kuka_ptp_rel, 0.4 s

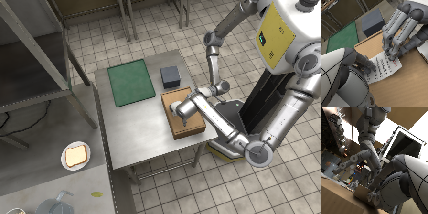R joints 26 18 -85 87 -77 -74 115, 507 87 117, 85 25 -47, 47 8 88, 0, tips 17 44 133, 24 57 135, 6 56 135, -12 53 130. L joints 41 46 -52 110 68 -68 -13, 567 146 116, -7 15 -99, -27 95 17, 97, tips 9 6 134, 25 -108 136, 6 -106 136, -11 -109 132. Torso joints 882. Base. Camera 717 644 1190, -4 -47 -88, -98 17 -5

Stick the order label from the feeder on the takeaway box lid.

R: PTP_REL {A1 0.10, A2 -0.07, A3 0.09, A4 -0.23, A5 -0.01, A6 0.11, A7 0.13}
R: SET_thumb({thumb_x -0.2, thumb_y -2.3, thumb_z 0.8})
R: SET_index({index_x 0.2, index_y 2.2, index_z 1.0})
R: SET_middle({middle_x 0.1, middle_y 3.2, middle_z 0.3})
R: SET_ring({ring_x 0.0, ring_y 2.3, ring_z 0.0})
L: PTP_REL {A1 -0.78, A2 1.53, A3 0.21, A4 5.28, A5 -2.10, A6 -1.14, A7 3.43}
L: GRIP(99.7)
L: SET_middle({middle_x 0.1, middle_y 3.6, middle_z -1.1})
